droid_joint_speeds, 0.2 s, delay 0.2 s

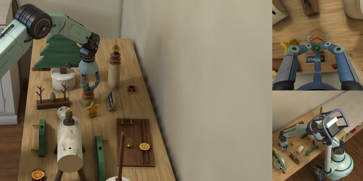R joints -41 40 80 -9 52 -7, 423 388 92, 1 0 -100, 60 80 1, 18, tips 0 -18 146, 14 8 146, -15 9 146. Torso joints 210. Base. Camera 312 -1148 1147, 18 80 -57, 98 -16 8

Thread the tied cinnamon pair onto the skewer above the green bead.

[0.08, -0.05, -0.12, 0.03, 0.16, -0.12, 0.64, 0.000, 0.008, -0.001, -0.005, -0.003, -0.001, 0.000, 0.000, 0.000, 0.000, 0.000, 0.000, 0.00]
